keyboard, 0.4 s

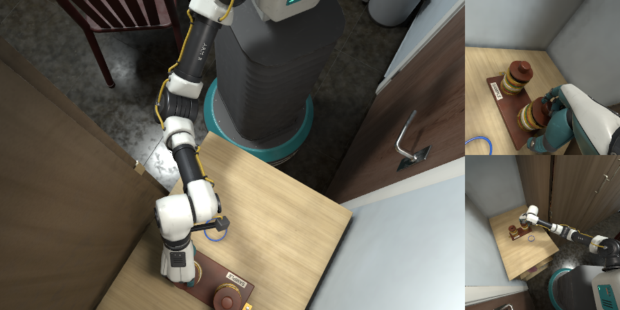R -98 949 -41, 0 100 -2, 1 -2 -100, 50, tips 15 1 124, 18 89 126, 7 44 74, -10 40 66, -21 39 60. Base. Camera 1080, 1 97 25, 100 -1 0

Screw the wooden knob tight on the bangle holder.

> a7 r7 s27 index -1 2 0
